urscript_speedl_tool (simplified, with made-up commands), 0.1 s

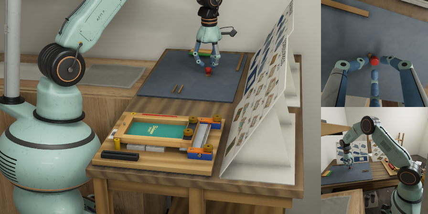R 162 714 1906, 0 100 0, -51 0 -86, 33, tips 0 -24 146, 21 11 146, -21 12 147. Base. Camera 766, -1 42 91, 100 3 0

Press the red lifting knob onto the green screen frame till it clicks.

speedl(in_tool([-0.004, 0.000, 0.058, 0.00, 0.00, 0.00]), a=5)
rq_move(195)
set_thumb([0.000, 0.000, 0.000])
set_index([0.000, 0.000, 0.000])
set_middle([0.000, 0.000, 0.000])
set_base([0.000, 0.000, 0.00])
